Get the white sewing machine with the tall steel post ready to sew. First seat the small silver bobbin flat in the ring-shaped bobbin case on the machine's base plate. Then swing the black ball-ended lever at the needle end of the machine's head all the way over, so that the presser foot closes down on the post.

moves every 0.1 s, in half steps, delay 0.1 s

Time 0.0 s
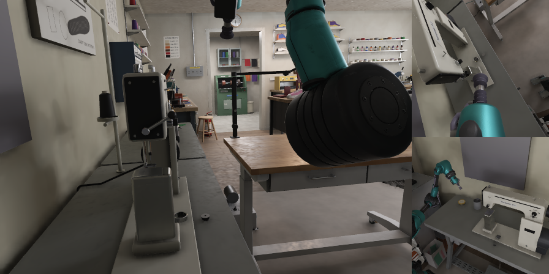C512 R509485376499574568597518483040e534515319

hold
R498506500
R496522499500500498500e498518492
R496538499e493532487
R498546499e491544488
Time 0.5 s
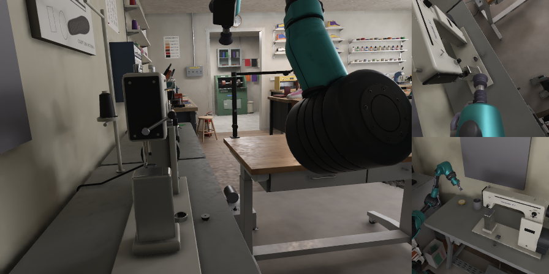C512 R508489375499574567597516483040e534517319

R500546500502500500500e493546487
R500544500e493544489
R502540500500500500500e492540494
R502534501e493536496
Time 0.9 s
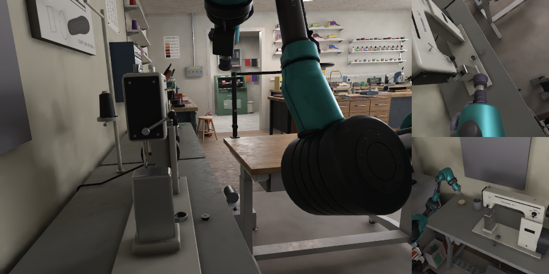C512 R508499375500573568597516483040e532527316

R502534501e493534498
R500532500e493532498
R500534500e495534495
R502534500e495534495
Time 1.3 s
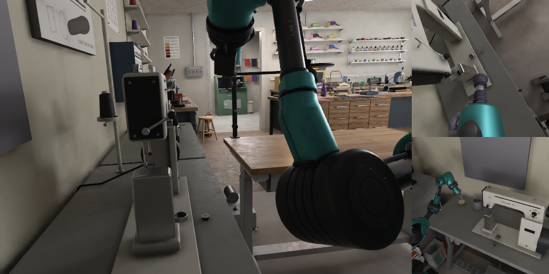C512 R508507376500573568597516483040e531535315

R502536500500500502500e495536495
R502534500e495534497
R502522501e494524500
R502508501
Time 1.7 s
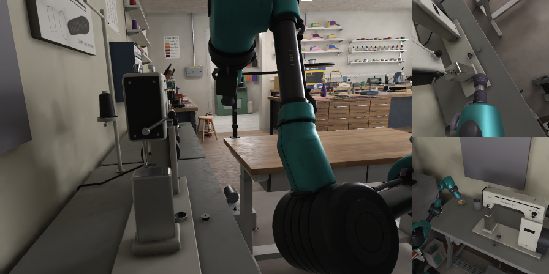C512 R509514376499573568597517483040e530543314

R502502500498500500500
hold
R498502500500500500500
hold
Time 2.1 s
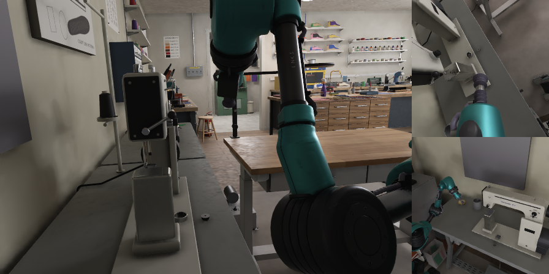C512 R509515376499574567597518483040e529544314

R500502500
R500510506500498500500
R498522515498496500500
R493542531494494501500
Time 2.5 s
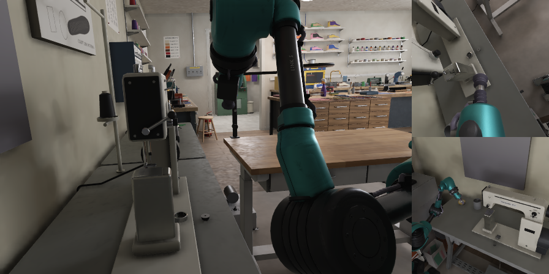C512 R509516377498574567597518484040e529545314

R489562544490490502500
R489576552488486503500
R488582557490484502500
R486584559490484502500
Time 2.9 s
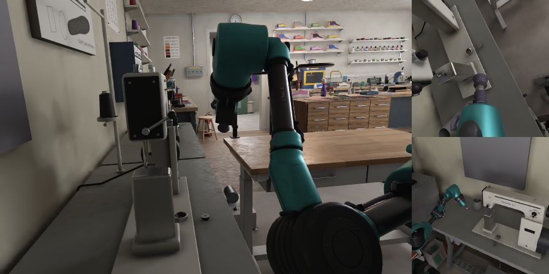C512 R507531387491579561598518491040e528551317

R486584559488484503500
R488584559488484503500
R488584559488484503500
R488584559488484503500
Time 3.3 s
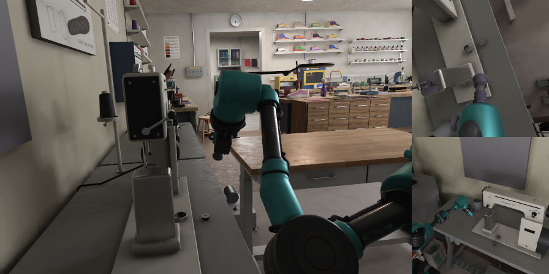C512 R504549400483583552598520501040e527560324

R486584559488484503500
R486584559488484503500
R488584559488484503500
R486584559488484503500
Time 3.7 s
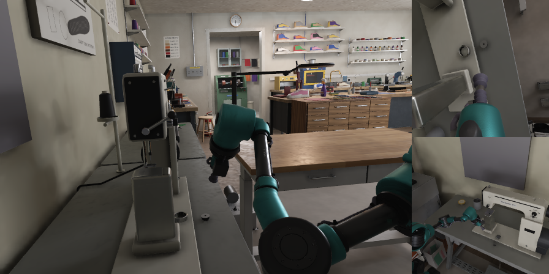C512 R501568413476587542597522511040e527567333

R486584559488484503500
R487578555489486505500
R488572549491486504500
R491552535494490501500
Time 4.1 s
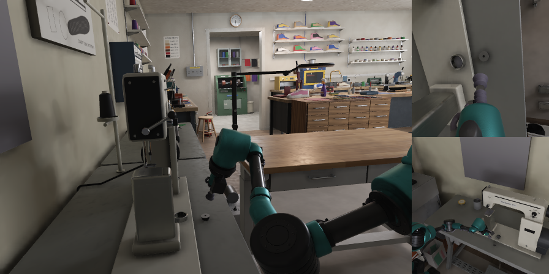C512 R498586426469590531595526519040e527572345

R495532522496494501500
R499516511
hold
hold
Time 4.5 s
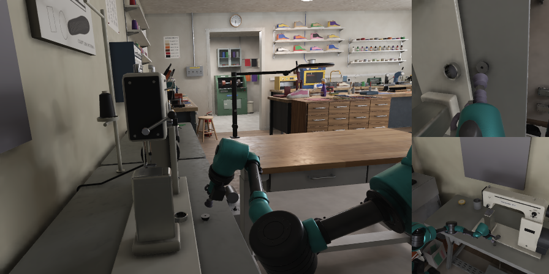C512 R497592431467591527594527522040e528574351

hold
R495510503
R489522507500498500460
R488530509
R490534509498500500500
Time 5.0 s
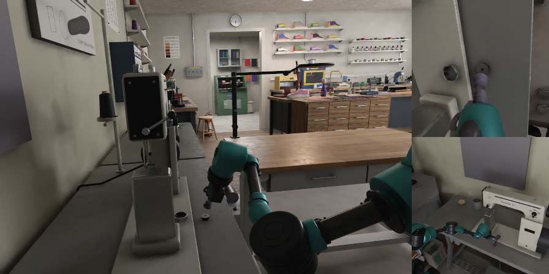C512 R496595431467591527594527523040e529575352

R493528504
R498520500
R505510497
R507502494
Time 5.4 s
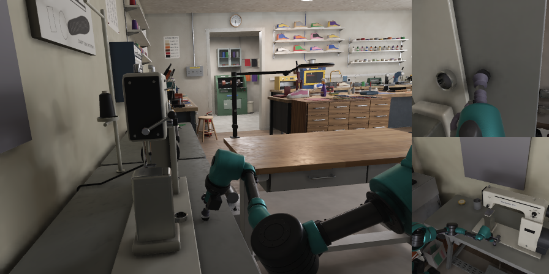C512 R495601432467591526594527523000e530576353

R505500495
hold
hold
hold
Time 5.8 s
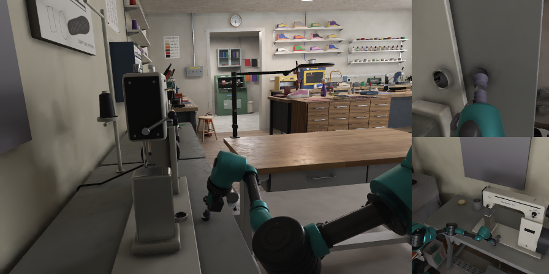C512 R496601432467591526594527523000e530577352

R502490500
R502476500
R497462497497500497500
R490456494494500491500
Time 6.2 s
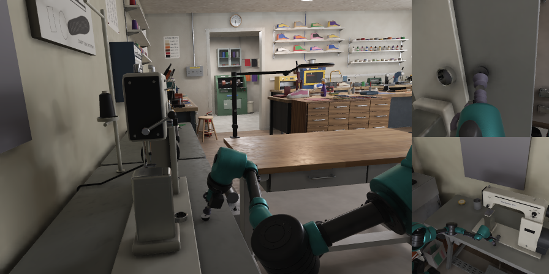C512 R496598431468591526594527523000e529576352

R469472493488500485500
R453492495482500478500
R447502495479500476500
R447502495479500476500
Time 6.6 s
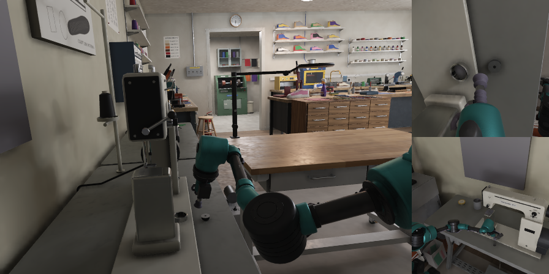C512 R488593430480597516596516520000e526568357

R451502494482500478500
R458502496485500481500
R470502497488498486500
R483502496494498491500
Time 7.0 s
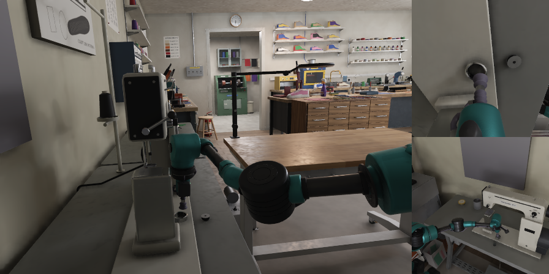C512 R478593429496600503598503519000e526557371

R491500498497500497500
hold
R500500500
hold
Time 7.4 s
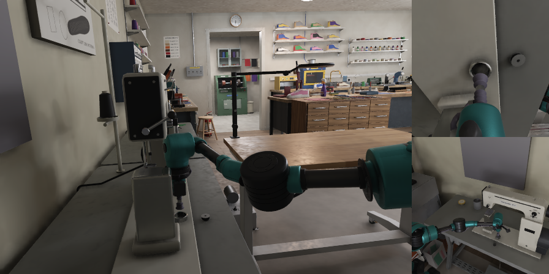C512 R477593429499600501598501519000e527554376

R502500500500500502540
R507500502503500503500
R513502503506500507500
R526502504512500514500
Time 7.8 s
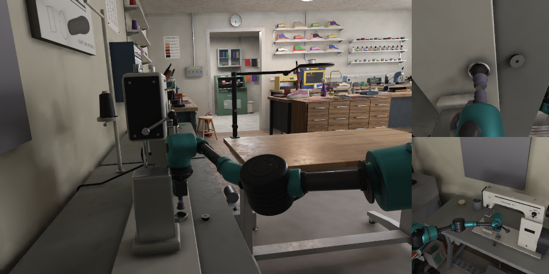C512 R478593429497600502598503519040e527555374

R539502507516500521500
R546502509519500526500
R550504510522500528500
R550510510523500525500
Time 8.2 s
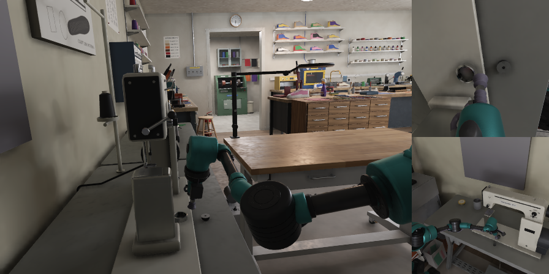C512 R487594431480597515596517521040e525564361

R546516509520500522460
R529526507512500514500e515540480
R511534503505502505500e514532492
R502530501
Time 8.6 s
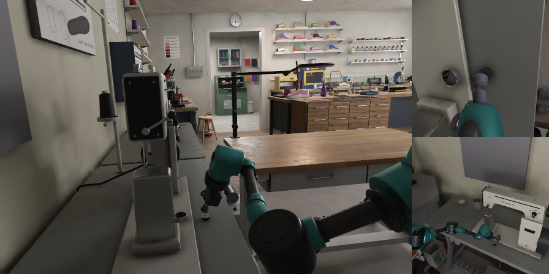C512 R495598432467591527593527523040e528574353

R500520498
R503510495
R507504494
R505502497
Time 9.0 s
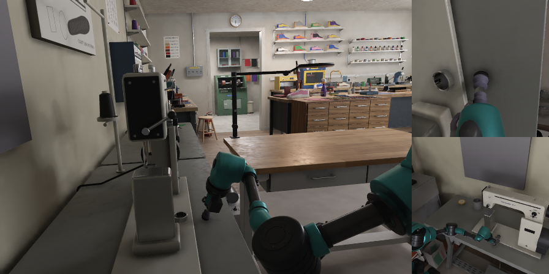C512 R495602432467590527593527523000e530577352

hold
hold
R501492498
R501480498
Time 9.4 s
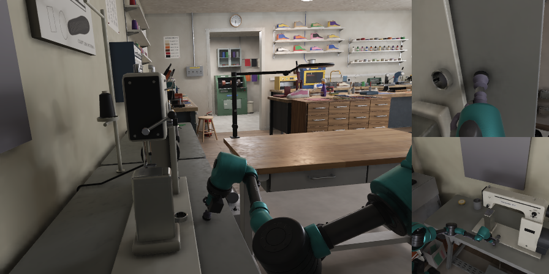C512 R496602431467591527594527523000e530577351

R497462497498500499500
R491454496494500493500
R472470495488500485500
R453490495482500478500
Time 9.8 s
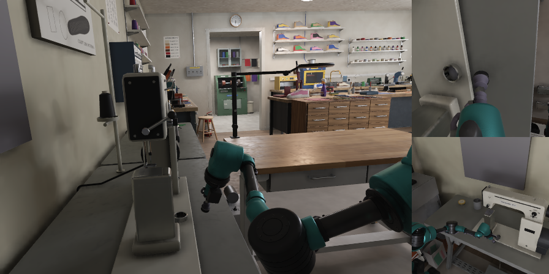C512 R494594431471593524595524522000e528573352

R447500495479500476500
R447502495479500476500
R451502496482500478500
R458502496485500481500
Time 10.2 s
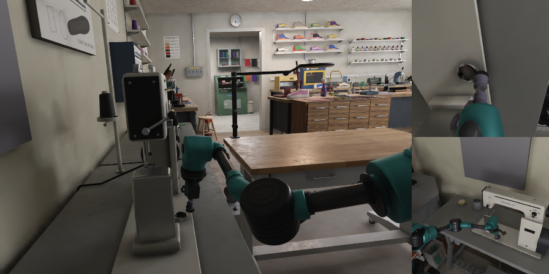C512 R483594430489599509598509519000e525563363

R470500495489498488500
R483500496492498494500
R491500498
hold
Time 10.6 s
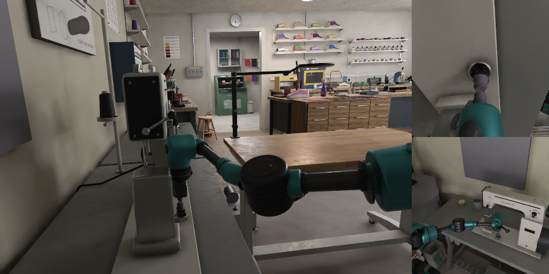C512 R477594429498600501598502519000e527555374

hold
hold
R498508500
R499514502
R499516502500502500500
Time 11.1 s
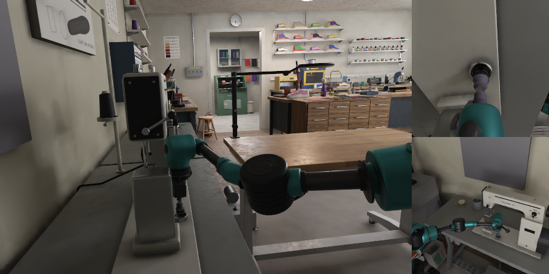C512 R477595429497600501598502519000e527555375

R498516500
R500516500
R500514502500500500530
R500508500
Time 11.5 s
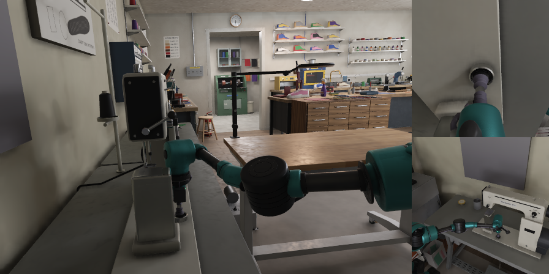C512 R476598429497600501598502519000e527556375

hold
hold
hold
hold
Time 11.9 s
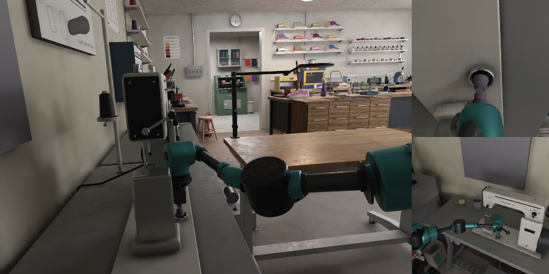C512 R476599429497600501598502519040e528557376

R500502500
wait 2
R500492500
R502482500
R516472498505500505500
R532466496511500512500
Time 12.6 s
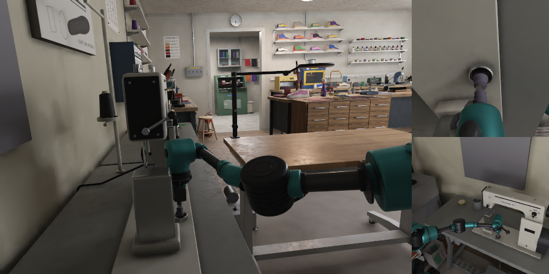C512 R477596429497600502598503519040e527556375

R549468491515500517500
R562474492516500523500
R562480492516500521500
R554484492515500517500
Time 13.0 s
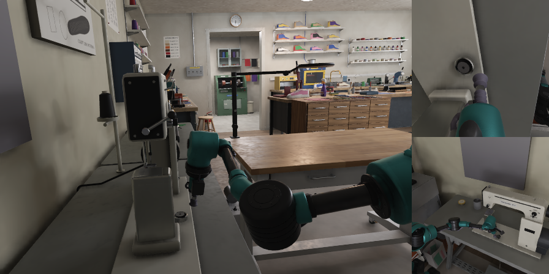C512 R489590428482598513597515519040e525563359

R538490494511500512500
R522494496506500507500
R510498498
hold
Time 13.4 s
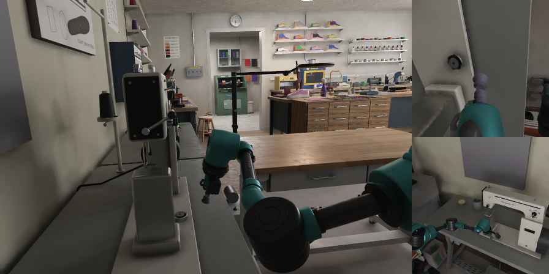C512 R496588426474595520595522521040e525567351

hold
R501488498500500502500e500502500
R501474489
R501452479499498502500
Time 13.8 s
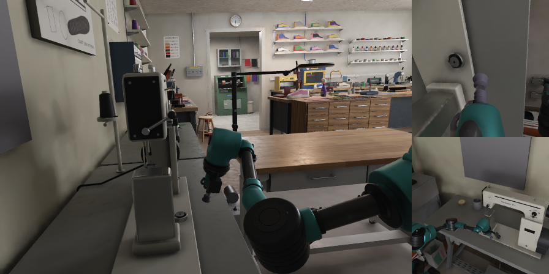C512 R496586426474594520595522521040e525567350

R501430471499498504500e483442473
R502414467499500504500e478408456
R503406462499500504500e484396455
R505406462499498504500e493406458
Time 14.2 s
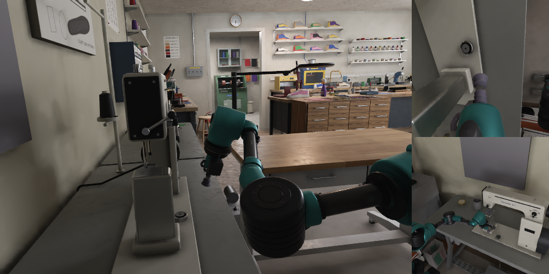C512 R496570419470594519594526521040e522556344

R502406460498498507500e501412463
R502404460e506424467
R503404462499500504500e509436477
R503406462498500507500
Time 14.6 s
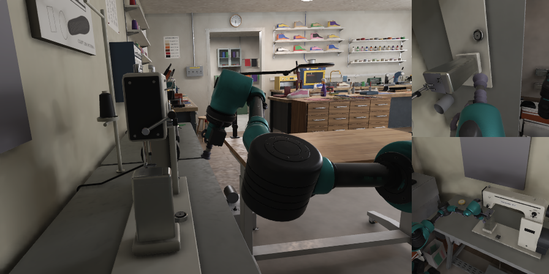C512 R497548410466592518593530522040e522536336

R502406460497498505500e520424472
R502406460499498504500e524422473
R502406460500500506500
R489412457498500507500
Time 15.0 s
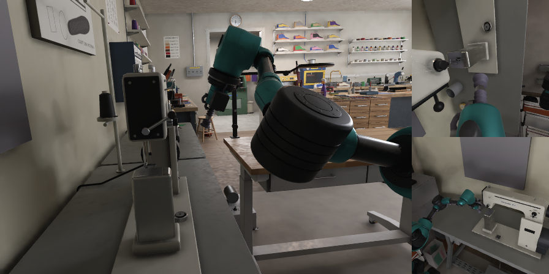C512 R498527401461591517591535522040e526521330

R473422453497498505500
R455452452499498504500
R440482458499500504500
R447496470
